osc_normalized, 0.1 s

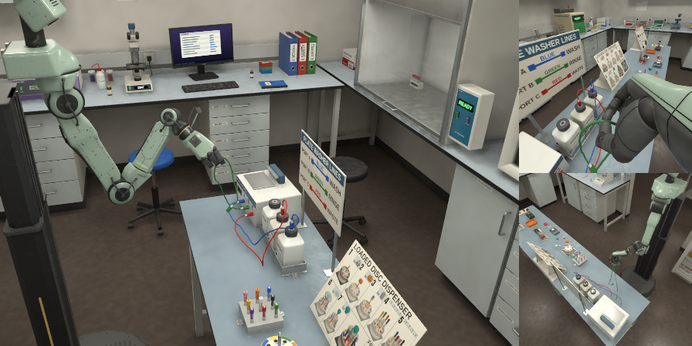R 609 -10 372, 58 10 -81, 18 -98 0, 0, tips 23 45 129, 25 63 131, 8 54 76, -14 52 67. Base. Camera 241 -1668 1208, 27 85 -46, 95 -30 1

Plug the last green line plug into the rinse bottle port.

[-0.017, 0.100, -0.011, -0.001, 0.001, 0.107, 1.00, 0.000, 0.000, 0.000, 0.000, 0.000, 0.000, 0.000, 0.000, 0.000, 0.000, 0.000, 0.000, 0.000, 0.000, 0.000]
